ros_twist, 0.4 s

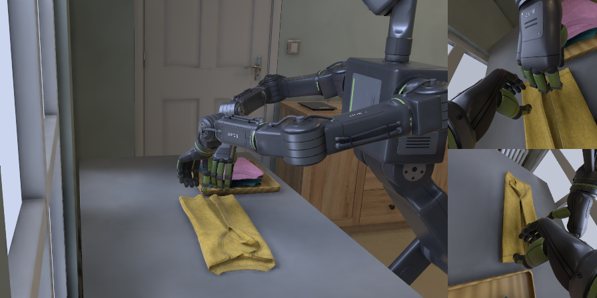R 429 -157 844, -1 1 -100, 40 92 0, 38, tips 15 20 124, 21 73 125, 4 73 125, -13 74 121, -28 76 110. L 518 -112 856, -2 0 -100, -35 94 1, 38, tips 15 -21 125, 21 -73 125, 4 -73 125, -13 -74 122, -27 -76 109. Base. Camera 705 1187 1331, -18 -95 -27, -98 18 4

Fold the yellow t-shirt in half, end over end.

right_twist: {linear: {x: 0.001, y: -0.005, z: -0.005}, angular: {x: 0.04, y: -0.04, z: 0.35}}
right_gripper: {position: 0.038}
right_thumb: {thumb_x: 0.000, thumb_y: 0.000, thumb_z: 0.000}
right_index: {index_x: 0.000, index_y: 0.000, index_z: 0.000}
right_middle: {middle_x: 0.000, middle_y: 0.000, middle_z: 0.000}
right_ring: {ring_x: 0.000, ring_y: 0.000, ring_z: 0.000}
right_little: {little_x: 0.000, little_y: 0.000, little_z: 0.000}
left_twist: {linear: {x: 0.031, y: -0.082, z: -0.021}, angular: {x: -0.01, y: 0.00, z: -0.33}}
left_gripper: {position: 0.038}
left_thumb: {thumb_x: 0.000, thumb_y: 0.000, thumb_z: 0.000}
left_index: {index_x: 0.000, index_y: 0.000, index_z: 0.000}
left_middle: {middle_x: 0.000, middle_y: 0.000, middle_z: 0.000}
left_ring: {ring_x: 0.000, ring_y: 0.000, ring_z: 0.000}
left_little: {little_x: 0.000, little_y: 0.000, little_z: 0.000}
cmd_vel: {linear: {x: 0.000, y: 0.000}, angular: {z: 0.000}}
